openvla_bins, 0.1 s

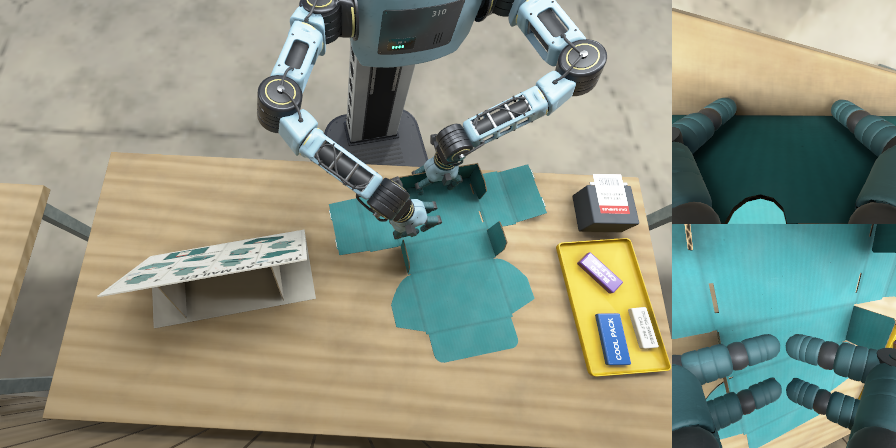R 210 2 1023, 47 24 85, 86 -34 -38, 3, tips 19 -10 109, 19 9 109, -19 9 109, -19 -10 109. L 277 -114 1163, 0 34 94, 98 -18 7, 70, tips 18 43 129, 19 -43 130, -19 -40 129, -19 46 128. Base. Camera 1857, 0 -32 -95

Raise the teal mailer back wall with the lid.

131 143 123 122 128 128 7 128 128 128 128 128 128 128 128 128 128 128 128 128 128 128 128 128 128 159 128 128 128 128 128 128 128 127 128 128 127 128 128 128 128
